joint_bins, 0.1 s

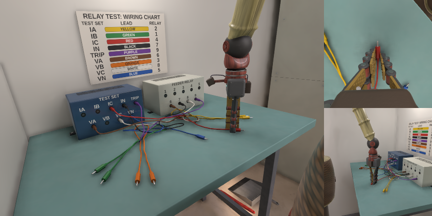R joints 26 16 44 97 0 23 118, 461 -209 19, 0 0 -100, -59 81 0, 10. Torso joints 300. Base. Camera 138 338 309, 76 -56 -32, -61 -79 -7

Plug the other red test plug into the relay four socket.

128 124 125 129 128 133 124 0 128 128 128 128
